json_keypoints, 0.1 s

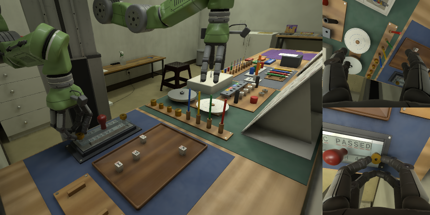R 350 -81 863, 0 -1 -100, 43 -90 0, 18, tips 18 -17 146, 18 17 146, -18 5 141, -18 -5 141. L 466 364 996, 0 0 -100, 57 -82 0, 126, tips 18 74 147, 18 -74 147, -18 -74 147, -18 74 147. Base. Camera 883 -100 1172, -76 46 -45, 53 85 -3
{"right": {"points": [350.2, -80.3, 983.1, 341.7, -63.9, 863.0, 357.9, -98.0, 863.2], "thumb": [18.0, -16.6, 146.1], "index": [18.4, 17.1, 146.1], "middle": [-18.4, 5.2, 141.1], "ring": [-18.4, -4.9, 141.3]}, "left": {"points": [465.8, 363.7, 1115.6, 507.6, 304.0, 995.5, 423.8, 423.7, 995.7], "thumb": [18.4, 74.0, 146.6], "index": [18.4, -74.1, 146.5], "middle": [-18.4, -74.1, 146.5], "ring": [-18.4, 74.1, 146.5]}, "base": [0.0, 0.0, 0.000]}

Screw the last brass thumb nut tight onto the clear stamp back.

{"right": {"points": [349.7, -72.1, 983.7, 349.6, -61.3, 863.6, 348.2, -84.0, 863.7], "thumb": [18.5, 9.9, 133.2], "index": [18.4, -19.3, 125.6], "middle": [-18.4, -16.2, 128.7], "ring": [-18.4, 16.6, 128.9]}, "left": {"points": [465.7, 363.7, 1115.6, 507.5, 304.2, 995.5, 423.7, 423.8, 995.8]}, "base": [0.0, 0.1, 0.000]}
